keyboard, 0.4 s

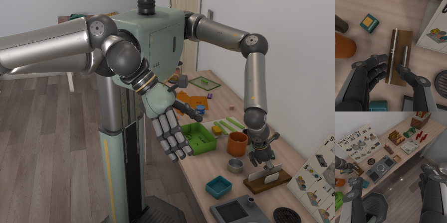R 58 408 592, 65 73 -19, -34 5 -94, 126, tips 0 -75 145, 23 74 147, 0 74 147, -23 74 147. L 403 803 952, 31 90 32, 49 14 -86, 17, tips 0 18 145, 23 -17 146, 0 -17 146, -23 -17 146. Base. Camera 903, 1 51 86, 100 -1 0

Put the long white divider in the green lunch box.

L> d1 f10 w3 e1
